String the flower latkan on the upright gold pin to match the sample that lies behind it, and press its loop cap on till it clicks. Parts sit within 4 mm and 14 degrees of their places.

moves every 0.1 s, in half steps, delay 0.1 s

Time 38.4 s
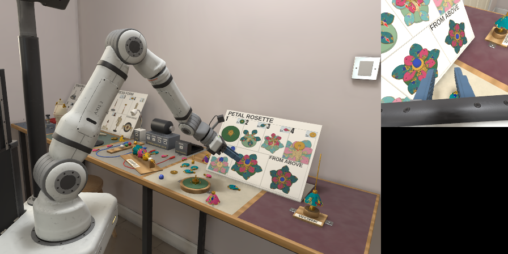C513 R548592503583556504505500400033e452494455

R420496584498482501500
R418496583501482502500
R418496583501482502500
R420496584501482502500
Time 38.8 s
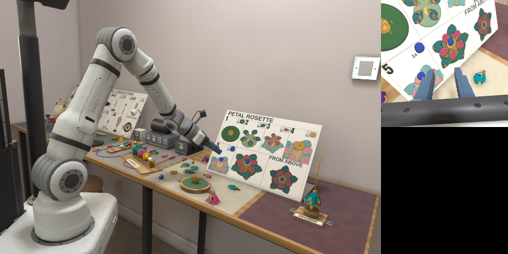C513 R531591520581556515518500402033e444493459

R420496584500482500500
R420496584498482501500
R420496584500482503500
R418496583501482502500
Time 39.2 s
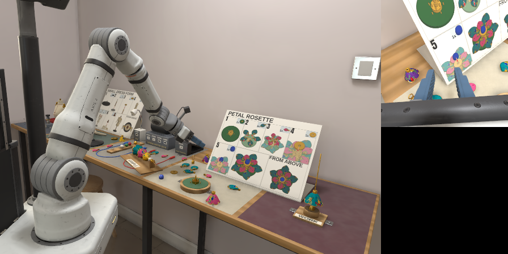C513 R514590538579557525530499405033e437493463

R417498581500482500500
R417498581500482500500
R417502581501482502500
R416504580501482502500
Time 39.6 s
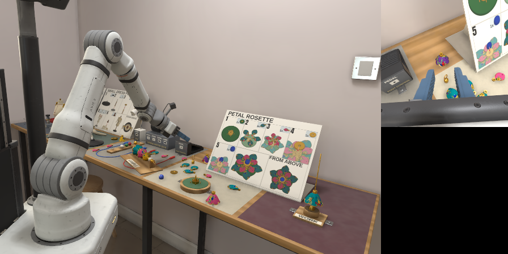C513 R497590555575557534542499409033e431494469

R413506579498482501500
R411510578498480501500
R412512575501480502500
R412514572501482502500
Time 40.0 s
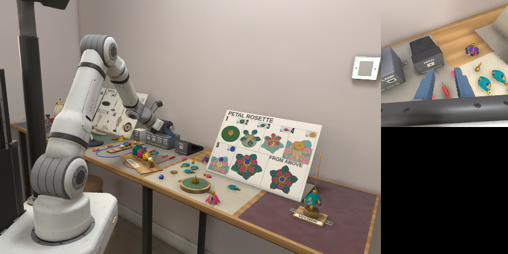C513 R479591572569558543554499416033e425498476

R409516572500482500500
R408518571500482500500
R409520569500482500500
R409522569500482503500
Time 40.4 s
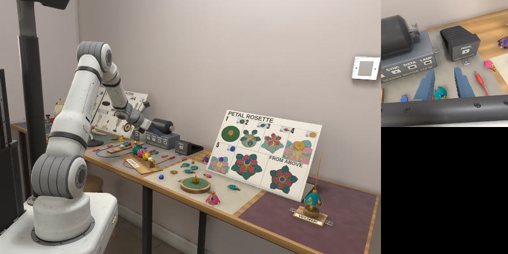C513 R460594587563558552564500423033e419503484

R408524568500480503500
R408524568500480500500
R408524565500482500500
R411524565500484500500
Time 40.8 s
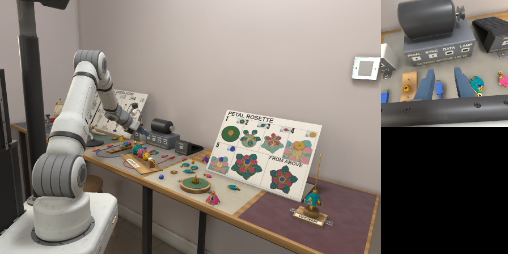C513 R440599601555559560574500432033e412510491

R420524560501484502500
R447528546501488502500
R480530528
R498520513500498500500
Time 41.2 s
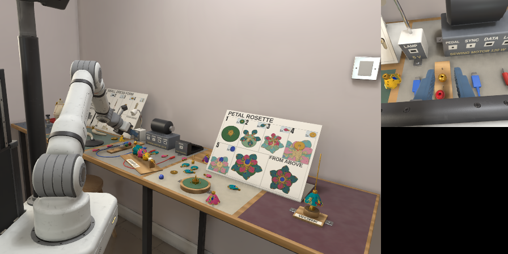C513 R424605613548559565580500440033e406519499

R501506504500498500500
R500498500
hold
R500502500
